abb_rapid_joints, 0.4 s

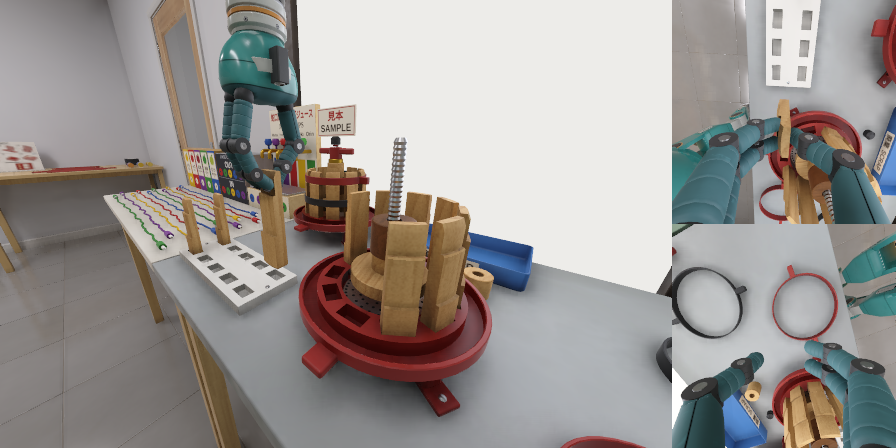R joints 99 63 -72 117 103 -90 -69, 387 -144 214, 0 0 -100, -82 57 0, 44, tips 0 -31 145, 12 30 146, -12 30 147. L joints 96 77 -75 113 -76 90 42, 415 254 212, -2 2 -100, 97 -25 -2, 4, tips 0 11 144, 12 -10 146, -12 -10 146. Torso joints 479. Base. Head 27 20. Camera 191 42 254, 84 43 -34, 45 -89 0
T_ROB_R: MoveAbsJ [99.3,63.3,-71.9,117.4,103.2,-89.8,-69.5], vmax, fine, tool0;
T_ROB_R: g_MoveTo 44.2;
T_ROB_R: Set_thumb [0.0,-31.0,145.3];
T_ROB_R: Set_index [11.5,30.2,146.3];
T_ROB_R: Set_middle [-11.5,30.5,146.8];
T_ROB_L: MoveAbsJ [96.3,77.4,-74.8,112.7,-76.1,89.9,41.9], vmax, fine, tool0;
T_ROB_L: g_MoveTo 4.5;
T_ROB_L: Set_thumb [0.0,11.3,144.2];
T_ROB_L: Set_index [11.5,-10.0,146.3];
T_ROB_L: Set_middle [-11.5,-10.5,145.8];
Set_torso [478.8];
Set_base [0.0,0.0,0.0];
Set_head [26.9,19.8];

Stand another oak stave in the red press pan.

T_ROB_R: MoveAbsJ [99.4,63.3,-71.9,117.5,103.2,-89.8,-69.5], vmax, fine, tool0;
T_ROB_R: g_MoveTo 45.0;
T_ROB_R: Set_thumb [0.0,-31.6,145.1];
T_ROB_R: Set_index [11.5,31.1,146.4];
T_ROB_R: Set_middle [-11.5,30.7,147.0];
T_ROB_L: MoveAbsJ [101.6,63.3,-76.2,113.8,-75.0,88.7,57.1], vmax, fine, tool0;
T_ROB_L: g_MoveTo 0.0;
T_ROB_L: Set_thumb [0.0,-18.2,125.7];
T_ROB_L: Set_index [11.5,13.9,133.2];
T_ROB_L: Set_middle [-11.5,12.6,133.9];
Set_base [-0.2,-0.2,0.0];
